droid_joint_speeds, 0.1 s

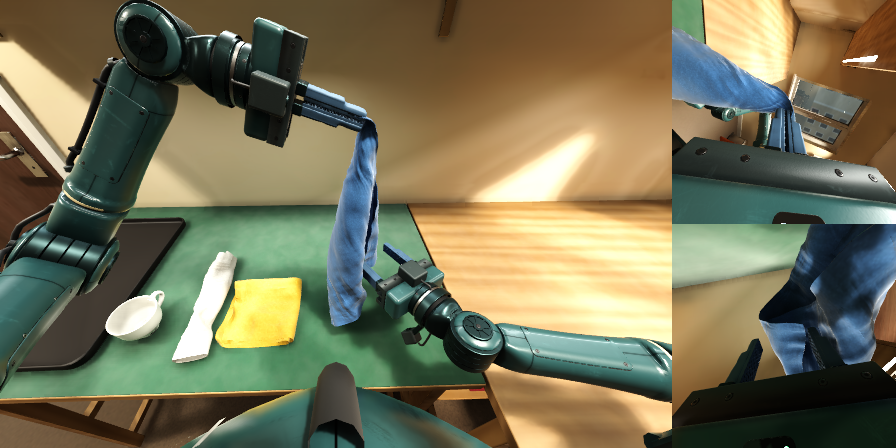R joints 44 56 -83 136 145 47 -89, 432 -79 960, 85 52 -11, -52 85 1, 64. L joints 72 27 -36 107 105 -69 -103, 413 -22 1230, 0 -95 -32, 3 -32 95, 2. Torso joints 374. Base. Head 0 40. Camera 114 0 1311, 77 0 -64, 0 -100 0

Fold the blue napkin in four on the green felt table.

[0.04, -0.06, 0.01, -0.07, 0.05, -0.01, -0.02, 0.41, 0.00, 0.00, 0.00, 0.00, 0.00, 0.00, 0.00, 1.00, 0.000, 0.000, 0.000, 0.00, 0.00, 0.00]
